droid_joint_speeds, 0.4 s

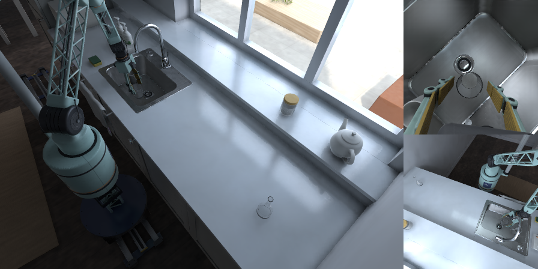R joints -34 47 118 -32 18 125, 613 319 824, 8 -15 -99, -87 -49 0, 107. Torso joints 161. Base. Camera -88 -987 2045, 45 42 -79, 68 -74 0

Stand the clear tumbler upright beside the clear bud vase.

[0.02, 0.12, -0.01, -0.24, -0.09, 0.22, 0.39, 0.000, 0.000, 0.000, 0.000]
